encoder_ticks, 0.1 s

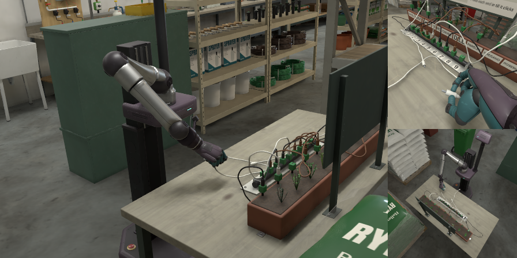R joints 74 64 48 111 4 20 -61, 448 -79 74, -15 40 -90, 94 35 0, 1, tips 18 35 106, 20 57 108, 6 45 63, -10 43 55, -22 42 51. Torso joints 736. Base. Camera 1399 -1239 845, -63 68 -38, 75 66 -6
2885,2773,2598,3316,2094,2279,1355,1,18,35,106,20,57,108,6,45,63,-10,43,55,-22,42,51,736,0,0,2048

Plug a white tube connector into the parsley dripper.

2916,2769,2601,3342,2140,2176,1399,0,19,45,101,21,47,102,7,45,63,-10,43,56,-21,41,51,736,0,0,2048
